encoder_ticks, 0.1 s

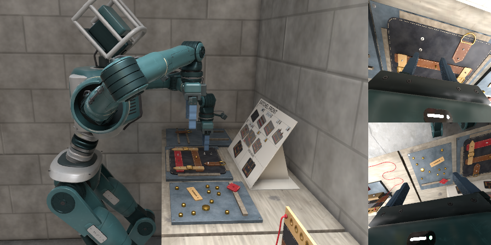R joints 140 61 -112 122 -59 98 -122, 333 -250 284, 0 0 -100, 0 100 0, 110. L joints 89 37 -98 105 86 -81 68, 440 134 58, 0 0 -100, 1 -100 0, 52. Torso joints 318. Base. Camera 244 -1192 539, 7 96 -27, 100 -7 2
3642,2747,774,3435,1380,3158,660,110,3056,2473,930,3240,3032,1124,2823,52,318,0,0,2048

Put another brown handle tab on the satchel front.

3639,2748,772,3438,1376,3155,661,110,3055,2602,922,3304,3021,1130,2762,52,320,0,0,2048
